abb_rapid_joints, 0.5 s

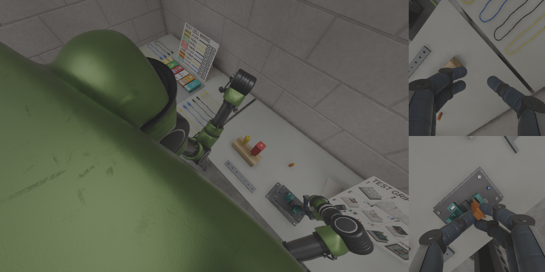R joints 18 -13 130 31 -94 112, 413 -289 173, 13 -17 -98, -58 -81 7, 0, tips 0 -10 145, 12 12 147, -12 2 144. L joints 4 11 129 -23 -105 -157, 492 292 301, 0 0 -100, 77 64 0, 29, tips 0 24 145, 12 -22 146, -12 -23 147. Torso joints 724. Base. Camera 74 46 888, 29 33 -90, 75 -66 0
T_ROB_R: MoveAbsJ [18.5,-12.9,130.2,31.4,-94.1,111.5], vmax, fine, tool0;
T_ROB_R: g_MoveTo 0.0;
T_ROB_R: Set_thumb [0.0,-9.6,145.4];
T_ROB_R: Set_index [11.5,12.0,147.1];
T_ROB_R: Set_middle [-11.5,2.4,144.3];
T_ROB_L: MoveAbsJ [4.3,10.9,129.5,-22.6,-104.7,-157.1], vmax, fine, tool0;
T_ROB_L: g_MoveTo 29.1;
T_ROB_L: Set_thumb [0.0,23.5,145.3];
T_ROB_L: Set_index [11.5,-22.3,146.2];
T_ROB_L: Set_middle [-11.5,-23.0,146.8];
Set_torso [724.2];
Set_base [0.0,0.0,0.0];

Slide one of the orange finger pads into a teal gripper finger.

T_ROB_R: MoveAbsJ [20.3,-17.3,131.0,33.3,-87.4,105.9], vmax, fine, tool0;
T_ROB_R: Set_thumb [0.0,-3.3,143.0];
T_ROB_R: Set_index [11.5,1.3,143.2];
T_ROB_R: Set_middle [-11.5,2.3,144.0];
T_ROB_L: g_MoveTo 29.2;
T_ROB_L: Set_thumb [0.0,23.8,145.4];
T_ROB_L: Set_index [11.5,-22.6,146.2];
T_ROB_L: Set_middle [-11.5,-22.8,146.1];
Set_base [0.1,0.0,0.0];
